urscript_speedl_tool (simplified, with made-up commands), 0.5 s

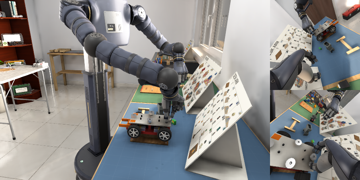R 140 362 690, 0 100 0, 44 0 90, 37, tips 15 21 124, 24 73 125, 6 73 125, -10 40 66, -22 39 59. L 232 321 988, 0 100 0, 7 0 100, 37, tips 14 -20 125, 23 -73 125, 7 -73 125, -10 -40 66, -21 -39 59. Base. Camera 1216, 0 33 94, 100 0 0

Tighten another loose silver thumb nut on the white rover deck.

right: speedl(in_tool([0.001, -0.001, 0.000, 0.00, 0.00, 0.02]), a=5)
right: rq_move(193)
right: set_thumb([0.001, 0.013, 0.000])
right: set_index([-0.001, -0.013, -0.001])
right: set_middle([0.001, -0.010, -0.001])
right: set_ring([0.000, 0.000, 0.000])
right: set_little([0.000, 0.000, 0.000])
left: speedl(in_tool([0.000, 0.000, 0.000, 0.00, 0.00, 0.00]), a=5)
left: rq_move(155)
left: set_thumb([0.000, 0.000, 0.000])
left: set_index([0.000, 0.000, 0.000])
left: set_middle([0.000, 0.000, 0.000])
left: set_ring([0.000, 0.000, 0.000])
left: set_little([0.000, 0.000, 0.000])
set_base([0.000, 0.000, 0.000])
